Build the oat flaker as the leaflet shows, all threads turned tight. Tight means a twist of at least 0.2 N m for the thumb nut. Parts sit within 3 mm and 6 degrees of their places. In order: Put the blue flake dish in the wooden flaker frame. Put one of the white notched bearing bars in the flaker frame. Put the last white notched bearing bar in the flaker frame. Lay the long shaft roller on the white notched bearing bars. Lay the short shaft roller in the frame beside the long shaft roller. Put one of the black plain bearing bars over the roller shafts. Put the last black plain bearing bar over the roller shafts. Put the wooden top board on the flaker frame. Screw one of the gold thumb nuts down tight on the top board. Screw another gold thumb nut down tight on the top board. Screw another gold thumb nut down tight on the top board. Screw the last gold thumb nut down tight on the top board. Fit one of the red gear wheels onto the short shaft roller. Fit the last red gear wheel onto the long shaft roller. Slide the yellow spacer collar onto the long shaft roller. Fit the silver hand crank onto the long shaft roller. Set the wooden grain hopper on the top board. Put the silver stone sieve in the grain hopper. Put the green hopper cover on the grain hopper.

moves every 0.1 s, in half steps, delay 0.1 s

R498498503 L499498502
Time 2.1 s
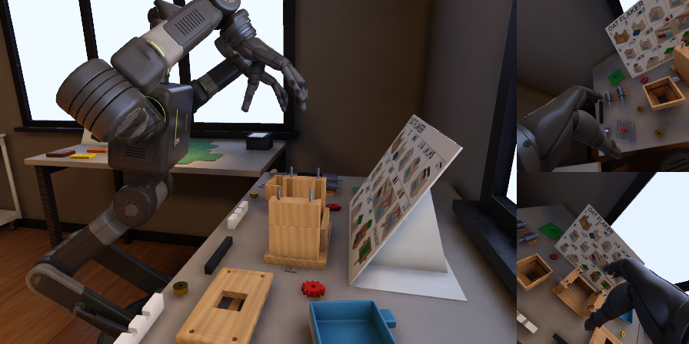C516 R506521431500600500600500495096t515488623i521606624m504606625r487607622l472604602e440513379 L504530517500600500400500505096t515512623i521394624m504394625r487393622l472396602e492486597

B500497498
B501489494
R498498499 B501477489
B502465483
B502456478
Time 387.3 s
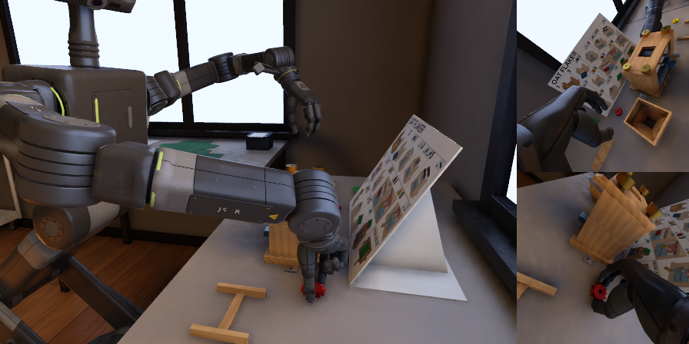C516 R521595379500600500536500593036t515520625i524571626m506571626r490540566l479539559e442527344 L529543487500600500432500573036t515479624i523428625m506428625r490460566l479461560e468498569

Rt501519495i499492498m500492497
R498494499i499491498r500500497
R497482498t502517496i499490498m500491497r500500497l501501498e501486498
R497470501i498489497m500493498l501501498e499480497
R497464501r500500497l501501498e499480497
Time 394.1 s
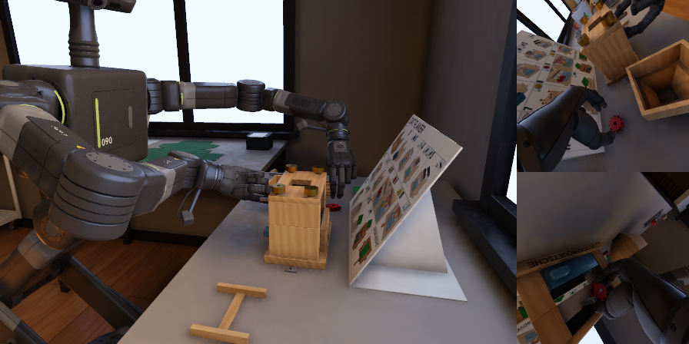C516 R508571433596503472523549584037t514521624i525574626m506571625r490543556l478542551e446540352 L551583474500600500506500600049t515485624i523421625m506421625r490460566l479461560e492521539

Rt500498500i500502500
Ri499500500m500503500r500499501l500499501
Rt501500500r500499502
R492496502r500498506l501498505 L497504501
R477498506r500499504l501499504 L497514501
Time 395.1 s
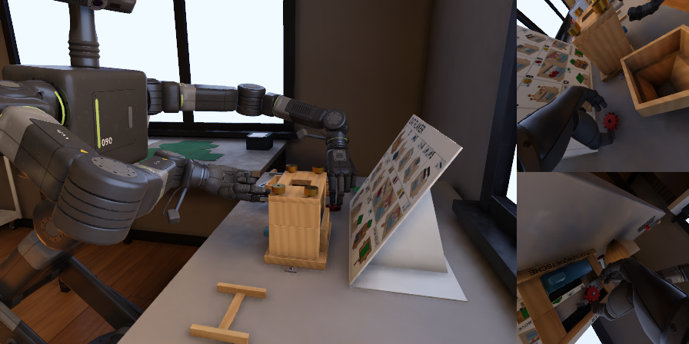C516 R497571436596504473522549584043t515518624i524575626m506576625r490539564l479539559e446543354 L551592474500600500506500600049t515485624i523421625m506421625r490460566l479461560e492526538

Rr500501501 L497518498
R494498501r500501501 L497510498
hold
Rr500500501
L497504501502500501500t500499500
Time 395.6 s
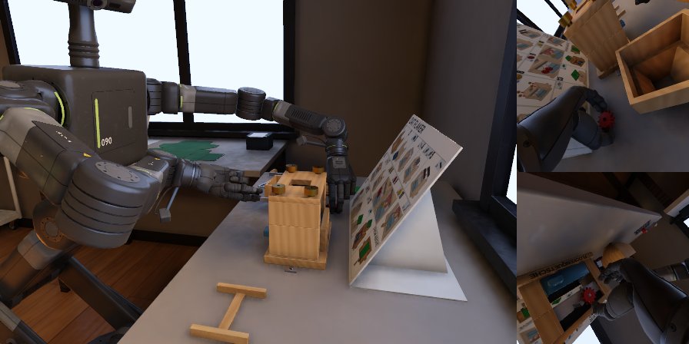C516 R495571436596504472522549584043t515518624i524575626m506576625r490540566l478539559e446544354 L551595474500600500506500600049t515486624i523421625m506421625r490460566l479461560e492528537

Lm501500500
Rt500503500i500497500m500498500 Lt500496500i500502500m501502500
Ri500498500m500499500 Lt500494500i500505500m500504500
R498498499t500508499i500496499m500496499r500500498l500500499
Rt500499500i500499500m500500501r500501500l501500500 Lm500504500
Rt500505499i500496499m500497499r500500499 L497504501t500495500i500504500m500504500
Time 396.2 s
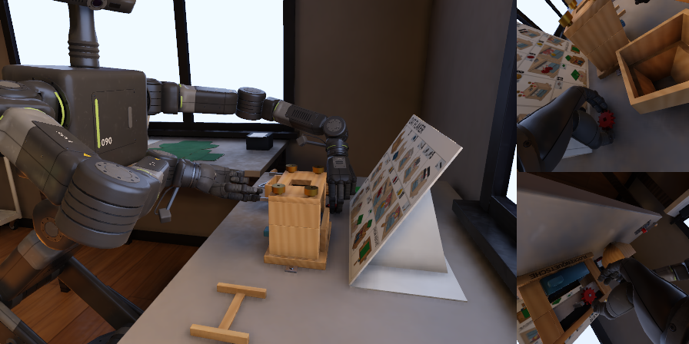C516 R495571436596504472522549584035t515523624i524572625m506573625r490540565l478539559e446544354 L551595474500600500506500600043t515484624i524425625m506425625r490460566l479461560e492528537

Rt500499500i500499500m500499500r500500501l500500501 Li500504500m500504500
Rt500504500i500499500m500498500 Lt500495500i500504500m500504500
Rt501508499i500497500m500496500r500500498l500500498 Lt500495500i500504500m500504500
Rt500498501i500501501m500500501r500500501l501500500 Lt500495500i500504500m500504500
Ri500501500m500501500r500500501 Lt500499500i500504500m500499500
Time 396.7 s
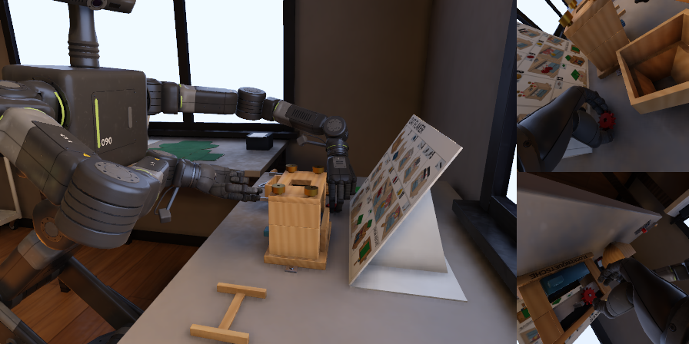C516 R495571436596504472522549584027t516528623i524569625m506570625r490540565l479539559e446544354 L551595474500600500506500600037t515482625i524429625m506430625r490460566l479461560e492527536

Rl500500501 Li500505500
Ri500501500 Lt500497500i500501500m500501500
Lt500490498i500503499m500505499r500500499l500500499
Lt501482497i499505499m500508498r500500497l501500497
R498496499 Lt501479496i499508498m500508498
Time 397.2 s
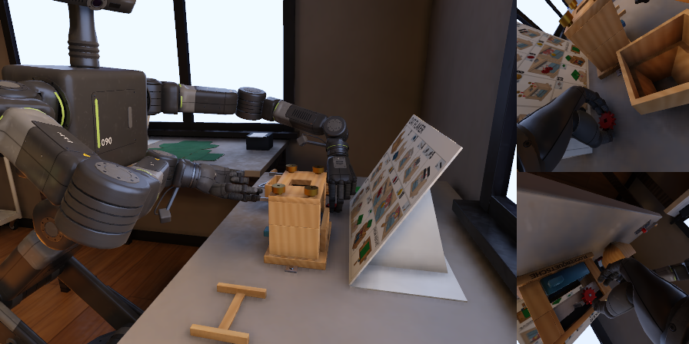C516 R495571436596504472522549584035t515522625i524572625m506572625r490540566l479539560e446544354 L551595474500600500506500600035t515481624i524431625m506431625r490460565l479461559e492528536

R501482496503502502500 L497496501t501481496r500500497l501499497
R505460489508508506500 L496484502i499509498m499509497r500500497l501500497e499486504
R510432475521518515500 L489456505e496470517
R512412457535528524500 L481428506501502496500r500500497l500500498e489456534
R510408436549538531500 L463406508504506491500e483444549
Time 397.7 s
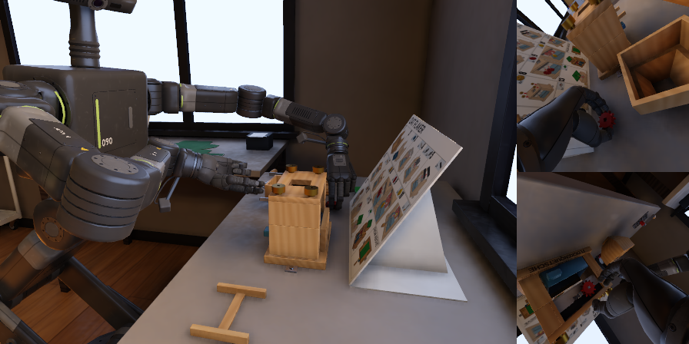C516 R497562432593514465526542587035t515522625i524572626m506572625r490540566l479539560e446537351 L550589475500600500506500600032t515479624i524431625m505432625r490460561l479461555e491522540

R510414415555546536500 L445396508510512482500i498510498r500499497l500500498e473432559
R508430396559546538500 L426394502516524470500
R506450385557546537500 L410402493522534457500t502483496m501506498r500499498l500499498
R504476379555544536500 L393422479529542447500
R505494377551542535500 L383442465533546442500e474434516
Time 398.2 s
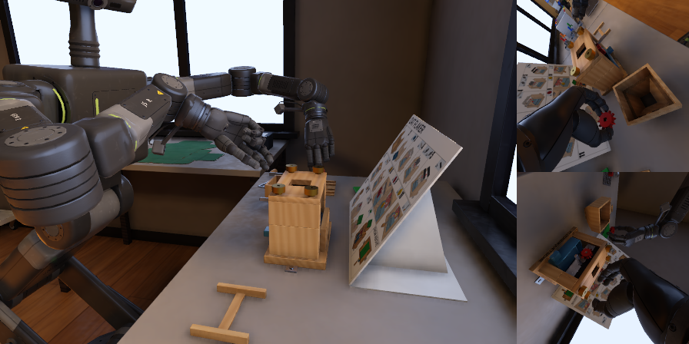C516 R499546408563561453552512584035t515522625i524572626m506572625r490540566l479539560e432529336 L534565476528596511523483596031t515478624i524430626m506433624r490459557l479460552e482504555

R505514380548538533500 L380470449533550438500i498511497r499499499l500499499e492438487
R507530378547538530500 L379490436537554433500
R505544384544534528500 L388512427538554431500
R505554387539532527500 L398526419538554431500t503484496r500498499
R505562391538532526500 L412538412536556430500
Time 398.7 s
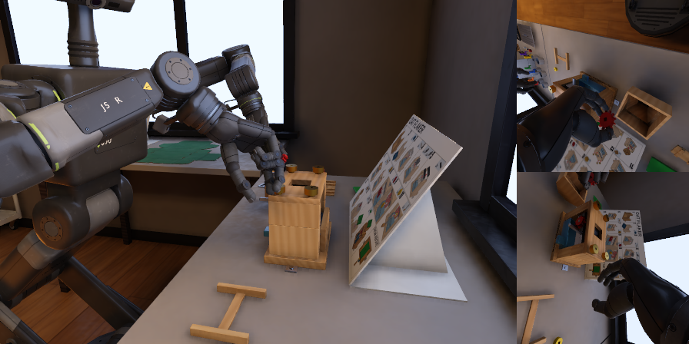C516 R499554377527592471576498564035t515522625i524572626m506572625r490540566l479539560e411531326 L506560460581558512537436567031t515478624i524430626m506433624r490458556l478459551e487491538

R506566397535530524500 L427542408535554432500
R507572398533528523500e476508496 L439546402531552434500e525544291
R508574404529524518500 L453544402527546443500e512588328
R507574412521518512500 L473536416520534460500e506600392
R508568425512510508500 L493524437512520476500e502586445
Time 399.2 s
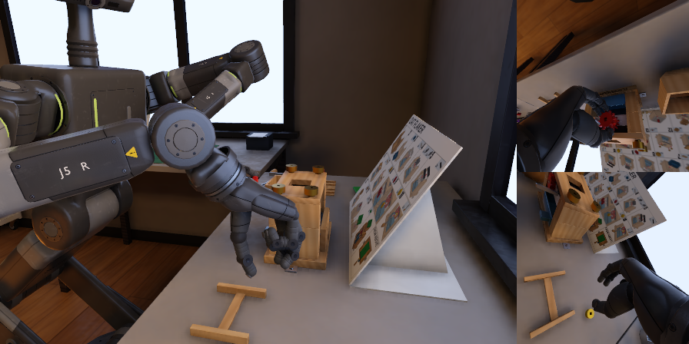C516 R500573351503600496590499543035t515522625i524572626m506572625r490540566l479539560e403535324 L491569434598507480513406531031t515478624i524431625m506434624r490457556l478459551e494504493

R508552442507506505500 L506512463504510488500e503554482
R505536462502502501500 L510504485e502532501
R500516483 L507500497e503512507
L503498499500500500500e502506504
R499498502
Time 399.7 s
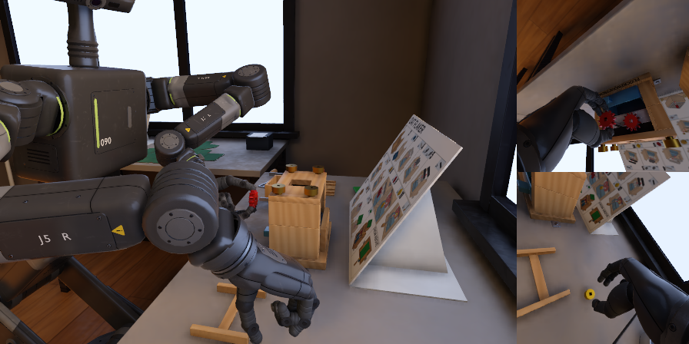C516 R502584340500600500592500540035t515522625i524572626m506572625r490540566l479539560e403537325 L493572427597500474508404527031t515478624i524431625m506434624r490457556l478459551e494512492

hold
hold
hold
L498498503
R501496506 L498500506
hold
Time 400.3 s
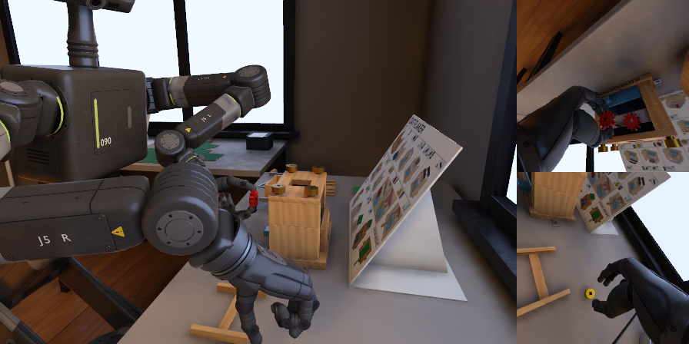C516 R502584340500600500592500540035t515522625i524572626m506572625r490540566l479539560e404537325 L493572427597500474507404527031t515478624i524431625m506434624r490457556l478459551e494513492

R499496504
hold
hold
L500496500496498502500
L504494498492496504500
L507494497492496504500
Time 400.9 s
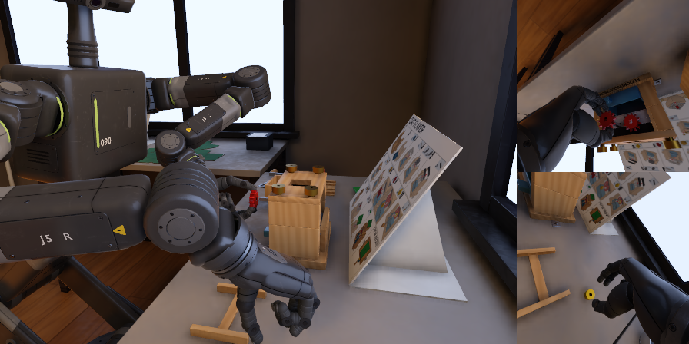C516 R502584340500600500592500540035t515522625i524572626m506572625r490540566l479539560e404537325 L493571426597501475508405530031t515478624i524431625m506434624r490457556l478459551e495513493

L508496498493498503500
L508496498
L510498500
L508498498t501484497i498512497m500505499
L507498500
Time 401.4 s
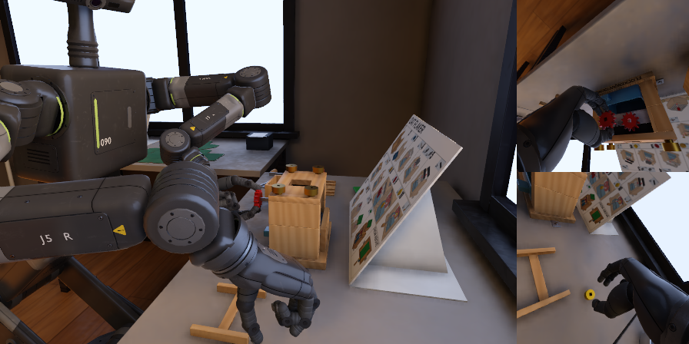C516 R502584340500600500592500540035t515522625i524572626m506572625r490540566l479539560e404537325 L496571426597502476509406532031t515478624i524431625m506434625r490457556l478459551e495513495

hold
hold
hold
L504498501
L511498498
L519498496503500499500
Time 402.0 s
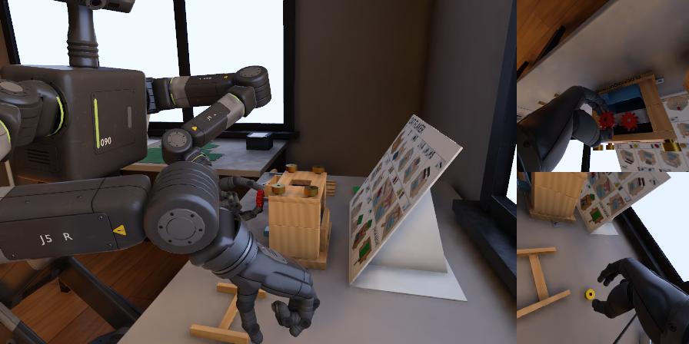C516 R502584340500600500592500540035t515522625i524572626m506572625r490540566l479539560e404537325 L497571425597501476509406532031t515479624i524431625m506434625r490457556l478459551e495513496

L522496496
L522496496
L517496497
L511498498
L507498500
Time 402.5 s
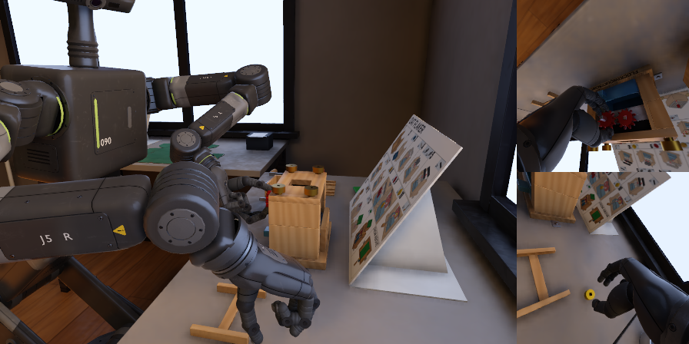C516 R502584340500600500592500540035t515522625i524572626m506572625r490540566l479539560e404537325 L502571424597502476509405531031t515478624i524431625m506434625r490457556l478459551e495512497

L504498501
hold
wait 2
Lt501492499i499506499m500503499
Lt500501500i500501500m500501500
Li500499500m500499500
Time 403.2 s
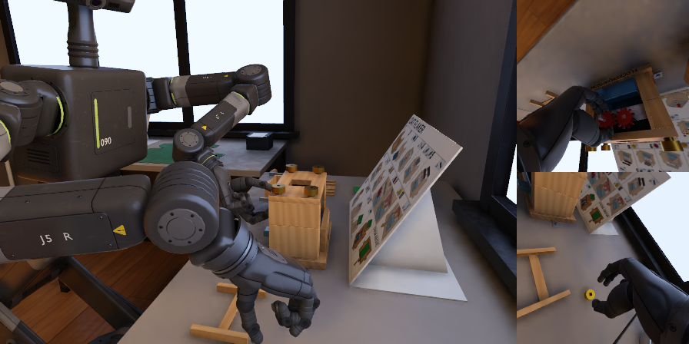C516 R502584340500600500592500540035t515522625i524572626m506572625r490540566l479539560e404537325 L503571424597502476509405531033t515480624i524430626m506433625r490457556l478459551e495512497

Lt500501500i500498500m500498500
Lt500501500i500498500m500497500
Lt500502500i500497500m500497500
Lt500504500i499495500m500492500r500502504l500500502
Lt500503500i499497500m500494500r500501503l500501503
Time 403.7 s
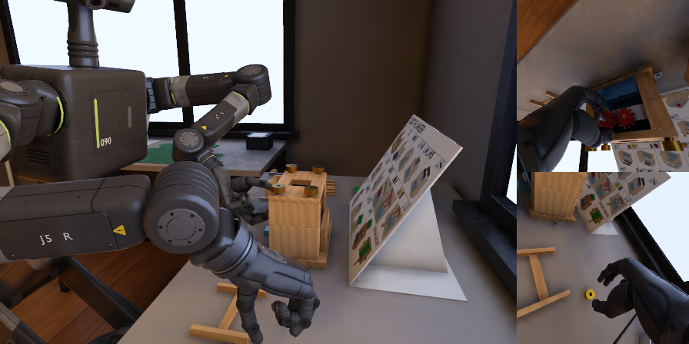C516 R502584340500600500592500540035t515522625i524572626m506572625r490540566l479539560e404537325 L503571424597502476509405531040t515482624i524426626m506428625r490457556l478459551e495512497

Lt501500500r500502507l501502506
Lt500499500r500500504
L492498504r500500504l500500503
L477498508t500499500r500500502l500500502
L474498509r500500502l500500502
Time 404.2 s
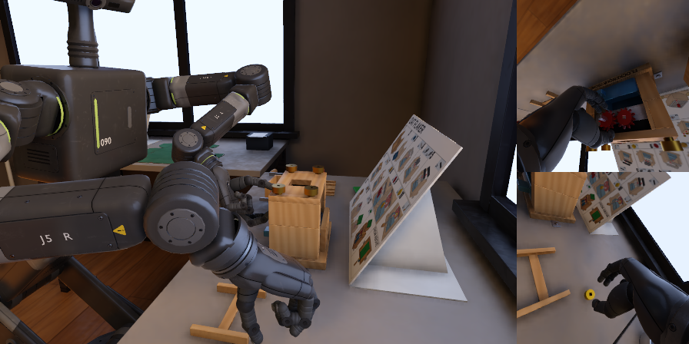C516 R502584340500600500592500540035t515522625i524572626m506572625r490540566l479539560e404537325 L501571424597502476509405531043t515483624i524424626m506424625r490458563l478460557e495512497

L484498506
Lr500501501
Lr500501501l501500501
hold
Lt500497500i500504500m500503500r500501501
Lt500492500i500510500m500508500
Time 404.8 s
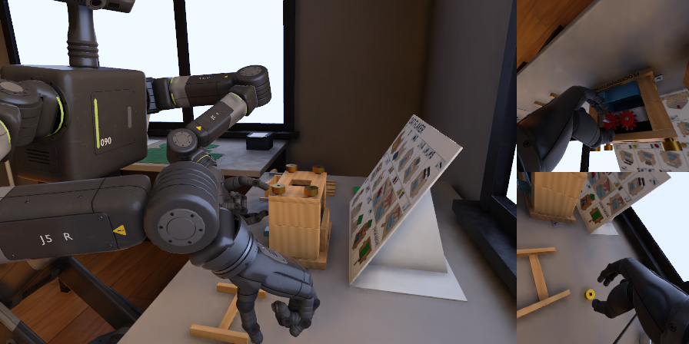C516 R502584340500600500592500540035t515522625i524572626m506572625r490540566l479539560e404537325 L500571425597502476509405531042t515482624i524425626m506425625r490460565l479461560e495512496

Lt500488500i500513500m500512500
Lt500489500i500507500m500511500
Lt500496500i500506500m500505500
Lt500496500m500503500
Lt500498499i500504499m500502499
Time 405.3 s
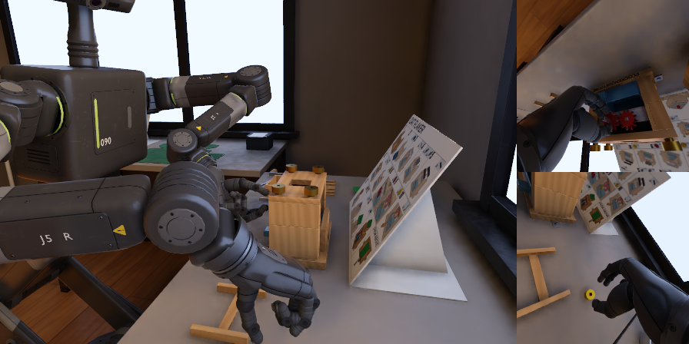C516 R502584340500600500592500540035t515522625i524572626m506572625r490540566l479539560e404537325 L500571425597502476509405531017t515470625i524438626m506437625r490460566l479461560e495512496

Lt501492498i499505498m500505498r500499498l500500498
Lt500499500i500501500m500501500r500499500l500501500
L503496502i500498501
L508496503i500497501r500500501l500500501
L510496502i500499500
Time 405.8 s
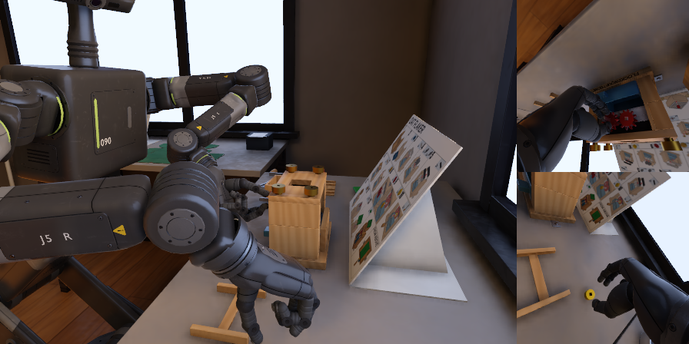C516 R502584340500600500592500540035t515522625i524572626m506572625r490540566l479539560e404537325 L500571425597502476509405531013t515468624i524439626m506439625r490459566l479461560e495512497

L510496502
L509496501
L507498500
hold
hold
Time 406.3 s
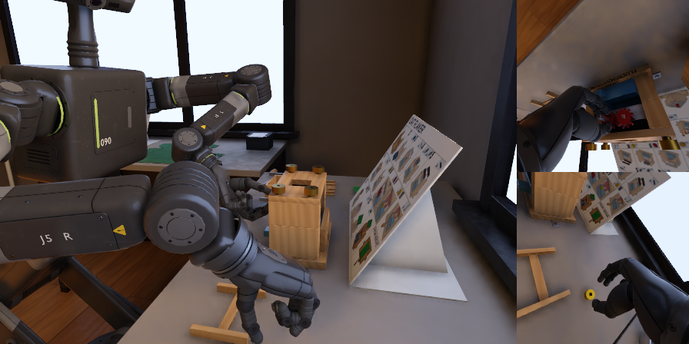C516 R502584340500600500592500540035t515522625i524572626m506572625r490540566l479539560e404537325 L503571424597502476509405531013t515468624i524439626m506439625r490459566l479461560e495512498

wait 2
R498500503 L495498504
R498510503500494500500 L480498508
R498524503500490500500 L460498512
R498534503500490500500 L451498515e494500474
R497540505500492500500 L454498514e494500474
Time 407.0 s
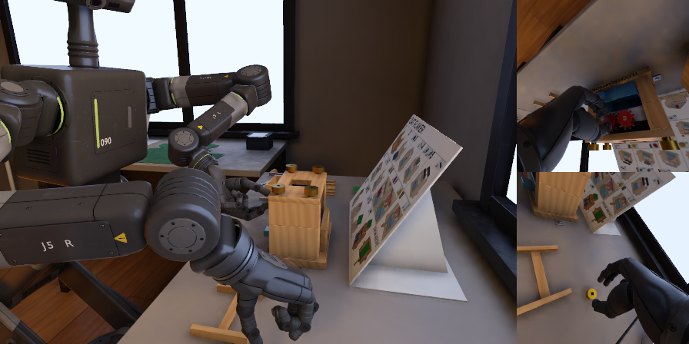C516 R502587340500600500590500544035t515522625i524572626m506572625r490540566l479539560e404539326 L498571426597502476509405531013t515468624i524439626m506439625r490459566l479461560e495512495

R498536503 L469496510e497502483
R499524502
R499512502
L501498503
hold
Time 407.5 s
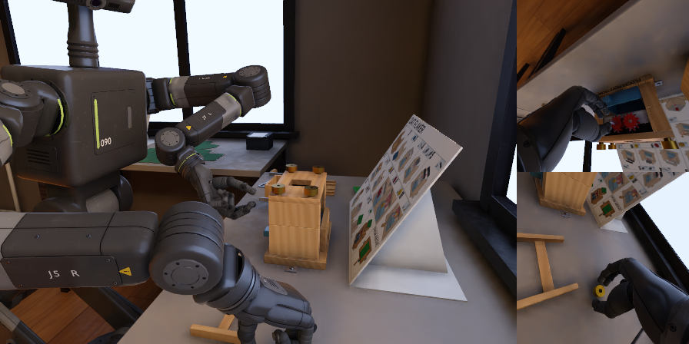C516 R502595341500600500589500546035t515522625i524572626m506572625r490540566l479539560e404541326 L493571427597502476509405531013t515468624i524439626m506439625r490459566l479461560e495513494

hold
Rt500507500i500494500m500495500
hold
Ri500494500
Rt500506500i500494500m500495500
Ri500494500
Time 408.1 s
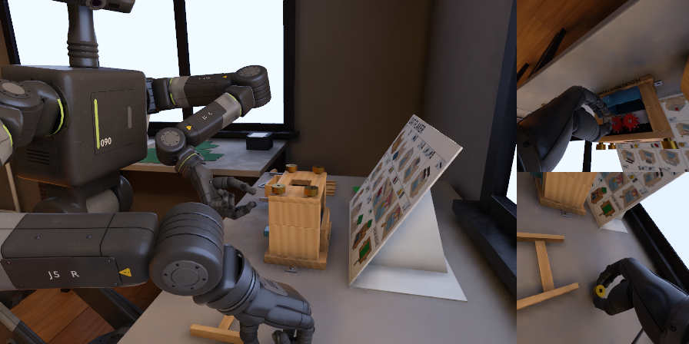C516 R502595341500600500589500546022t515529625i524565626m506566625r490540566l479539560e404541326 L493571427597502476509405531013t515468624i524439626m506439625r490459566l479461560e495513494

Rt500505499i500494499m500495500
Rt500500499i500499499m500495500
Rt501508498i499496499m500498499r500500499
Rt502516496i499493498m500496498r500500497l500500497
Rl501500497
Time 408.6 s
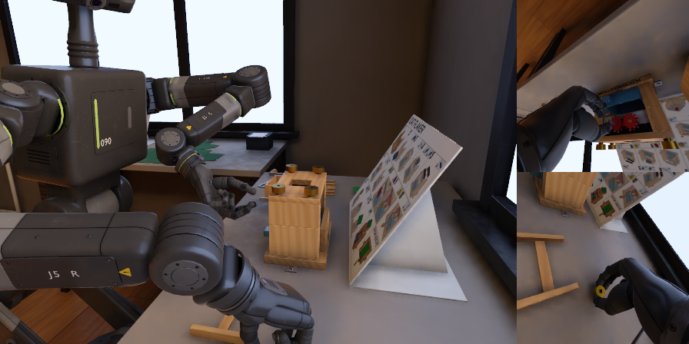C516 R502595341500600500589500546017t515531625i524562626m506563625r490540565l479539559e404541326 L493571427597502476509405531013t515468624i524439626m506439625r490459566l479461560e495513494

R498492503t501514496m500495498r500500497 L499494509499498502500
R498484503i498492498r500500497l501501498 L501486520496494502500
R496468509496498499500r500500497l500500498 L505474535485482507500
R489450519494494498500r500500497l500500498 L510464548473468515500
R480440540482484495500r500500497l500500498 L517460560458454522500
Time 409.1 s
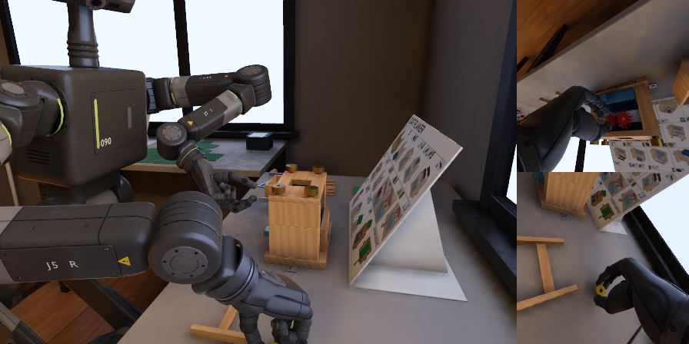C516 R501589342500600498588501548017t515532625i524563626m506564625r490540561l479540555e403539326 L494567433599506488510410541013t515468624i524439626m506439625r490459566l479461560e496512500

R470440564465470491500 L522458564449442528500
R463454589451456486500m499494497r500501497l500501498 L527462567445438530500
R460470606441446483500t502515495i498491497m499493497l500501498 L532464570442436531500
R461484616435442482500t502516495e518496503 L537468579442434531500
R464494626433440481500t502518494i498490496m500493497r499501499l500501499e541508511 L539472588444434532500e478514616
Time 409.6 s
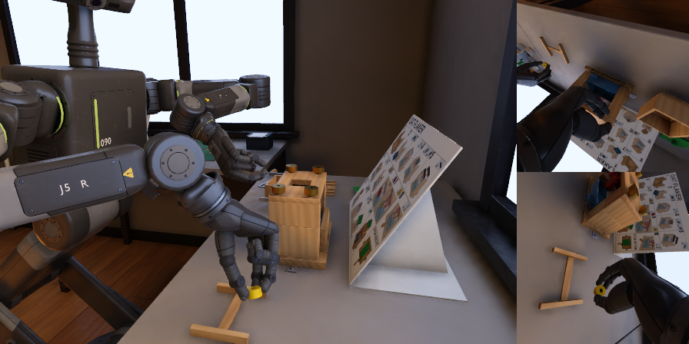C516 R493579363522589459564518574016t515532624i524562626m506563625r491541557l479541552e402535324 L501558453588537531495443582013t515468624i524439626m506439625r490459566l479461560e495518524

R468498631436442480500l500501499e563522522 L541480596445436530500e464514629
R474500633438444481500r499501499e584532536 L541486606445438530500e449516637
R478500631438444481500i499490497r500502499 L541496613446440528500e430518644
R483496627439446482500 L536502617450442526500e415514641
R487494625438444481500 L531510621453446526500e397508631
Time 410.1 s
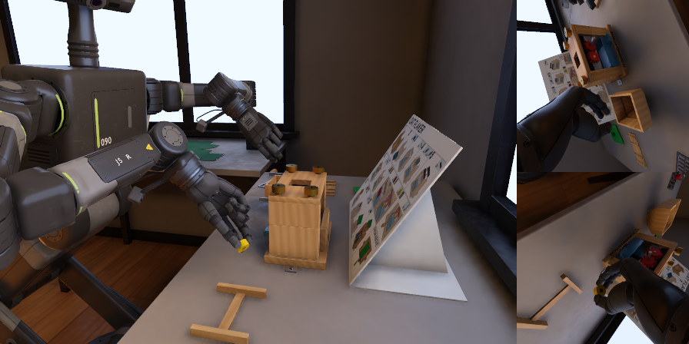C516 R487578395562551440530555578016t515532624i524562625m506563625r490543556l478542551e424543335 L510558481550576542457480588013t515468624i524439626m506439625r490459566l479461560e480522559

R491490622435442482500 L527514623457450524500e383500623
R494488610435442482500 L521520621461454522500
R501484598434442479500 L515524622462456520500
R508482573442448482500 L512528623465460519500
R516480550456460486500 L509530621466462518500
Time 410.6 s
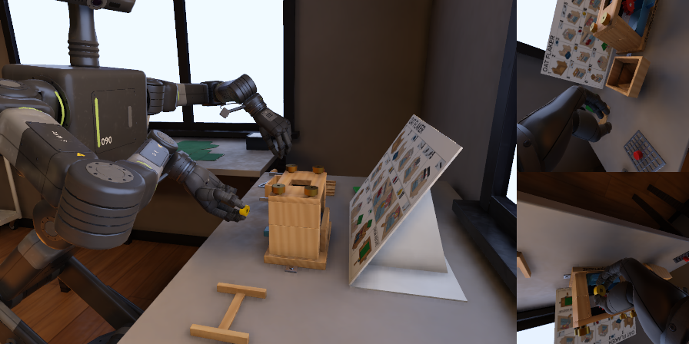C516 R488573424593507464510589545016t515532624i525562625m506563625r490543556l478542551e448542357 L514565513518595524426497567013t515468624i524439626m506439625r490459566l479461560e449520585

R520484524473476493500 L504532617470466516500
R519492508 L500536619471466517500
R513496499 L499536618475472515500e416478520
R506498499500500500500 L497538617480478511500e434486511
R501498498 L495538613488486506500
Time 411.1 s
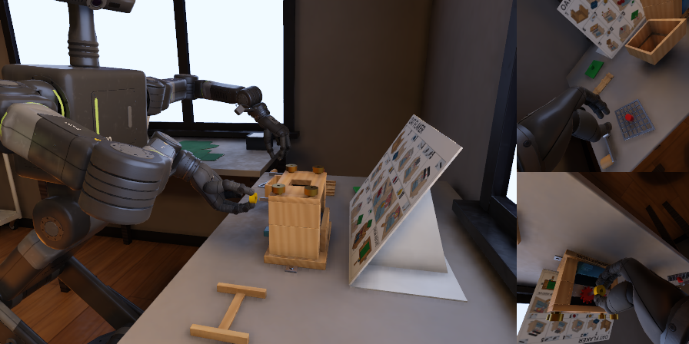C516 R492571428597500474509593535016t515532624i525562625m506563625r490543556l478542551e452539359 L514574543502600503411500546013t515468624i524439626m506439625r490459566l479461560e425514592

L491536608495492504500
L490530588
L493522563
L495512535
L498504513
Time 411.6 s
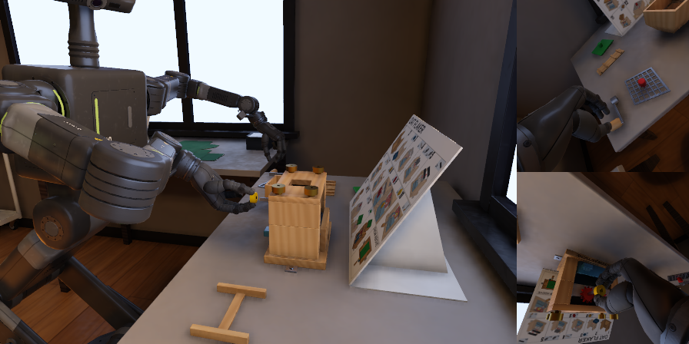C516 R492570428597500474509593535016t515532624i525562625m506563625r490543556l478542551e451539359 L512582563500600500409500543013t515468624i524439626m506439625r490459566l479461560e418512592

hold
hold
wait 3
R499500494 L500496493
hold
hold
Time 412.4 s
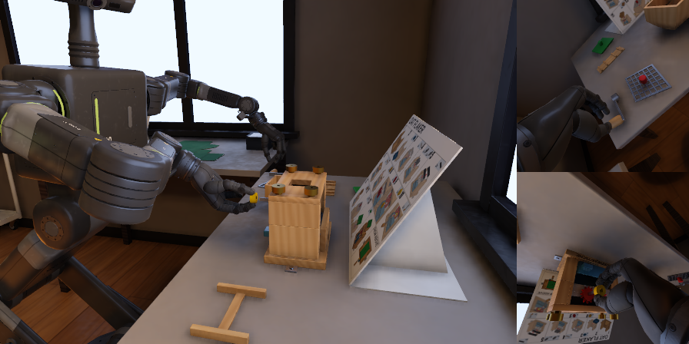C516 R492571427597500474509593535016t515532624i525562625m506563625r490543556l478542551e451539358 L512582563500600501410500543013t515468624i524439626m506439625r490459566l479461560e418512592

L499498497
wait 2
R502500497 Lt500503500i500497500m500496500
R505500496501500498500 Lt500509500i500491500m500491500
R509500494 Lt500510500i500489500m500489500
R511500495 Lt500508500
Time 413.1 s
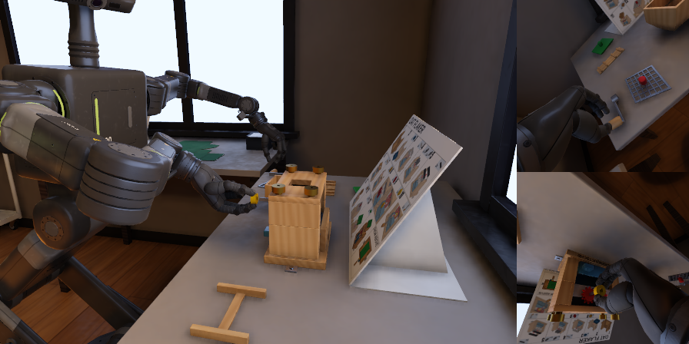C516 R493571427597500474510593535016t515532624i525562625m506563625r490543556l478542551e451539358 L512582563500600501410500543024t515473624i524434626m506433625r490459566l479461560e419512592

R511498495
R511498495
R509498494
R508500496
hold
